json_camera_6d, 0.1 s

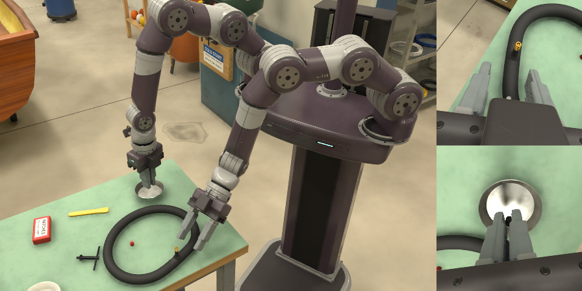R -204 107 1208, -1 82 58, 62 -45 64, 9. L -69 236 1029, -49 87 -11, -78 -37 51, 47. Base. Camera 839, 0 -81 -58
{"right": {"position": [-0.204, 0.107, 1.208], "rotation": [-0.782, -0.364, 0.506, 0.623, -0.450, 0.640], "gripper": 0.009}, "left": {"position": [-0.069, 0.236, 1.029], "rotation": [-0.401, -0.335, -0.852, -0.775, -0.371, 0.511], "gripper": 0.047}, "base": [0.000, 0.000, 0.000]}

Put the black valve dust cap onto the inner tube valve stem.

{"right": {"position": [-0.200, 0.089, 1.178], "rotation": [-0.870, -0.292, 0.398, 0.493, -0.508, 0.706], "gripper": 0.000}, "left": {"position": [-0.069, 0.236, 1.028], "rotation": [-0.401, -0.335, -0.852, -0.775, -0.372, 0.511], "gripper": 0.047}, "base": [0.000, 0.000, 0.000]}
